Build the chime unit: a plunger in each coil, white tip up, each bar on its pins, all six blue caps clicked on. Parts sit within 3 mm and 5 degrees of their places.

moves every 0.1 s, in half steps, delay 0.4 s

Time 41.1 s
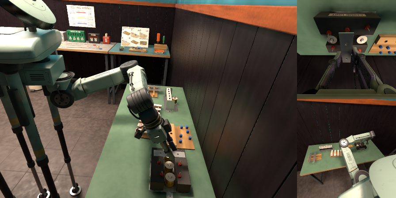C529 R526627365550587499503500600027e480583454

hold
hold
hold
R500508500
R502516500500502500500
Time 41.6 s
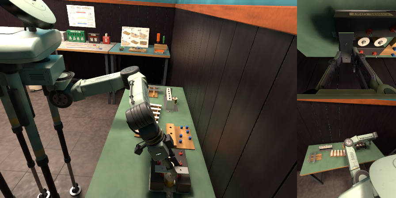C529 R527632354550586498503500600027e482586444

R502520500
R500518502
R498518500
R500518500
R502514500
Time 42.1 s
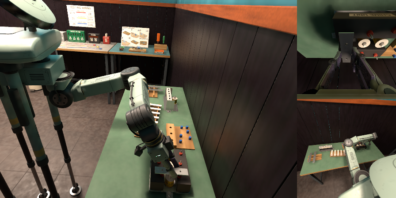C529 R527635354550586498504500600027e482587445

R500508500
R500504500
hold
hold
R500502500500500500511
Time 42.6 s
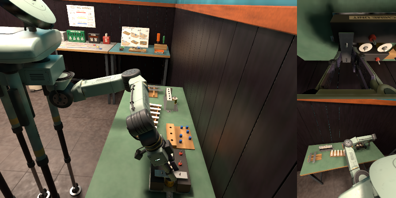C529 R527639354550587498504500600027e483589445

hold
hold
R500500502
hold
hold
R500492500
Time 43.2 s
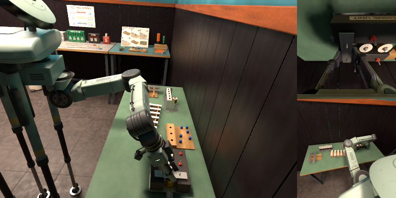C529 R527639354550586498504500600034e483590445

R500476500e494480497
R499456510
R499438530496502500500
R496442558490502499500
R495460586484504498500e484496613
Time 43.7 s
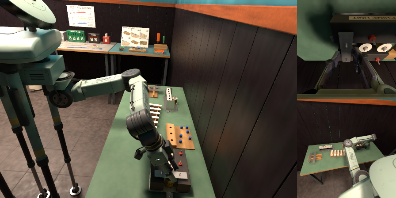C529 R527638355550587498504500600038e483590445

R493482602480506496500e475512638
R492494610480506496500e464522645
R492498612485504494500e455528634
R492500612490502495500e449528619
R492502614498500496500e445520605
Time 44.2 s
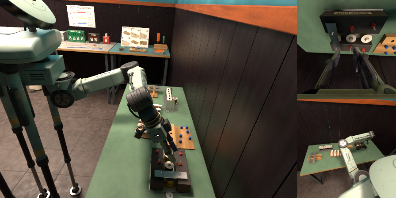C529 R526626368551585489507508599038e480585459

R492500612506498497500e444510587
R492500614510496497500e442504576
R492502612512494499500e441500566
R492502614514494499500e437498562
R492500614516494500500e435500559
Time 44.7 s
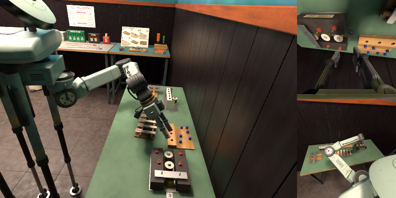C529 R523625398555581481510517598038e467591493

R492500614516494500500e434502555
R492502612516496502500e432502551
R492502612516496502500e431502547
R492500612514494501500e431502541
R492500612516494500500e430500537
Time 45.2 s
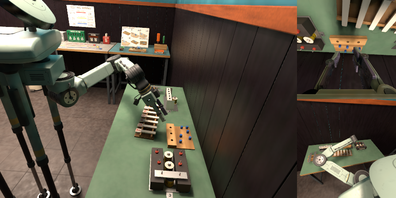C529 R521625427557582493506505600038e451592511

R492500614516494502500
R492500614516494502500
R492500614516494502500e435502523
R492500614516496504500e435502521
R492500616516494504500e438500517
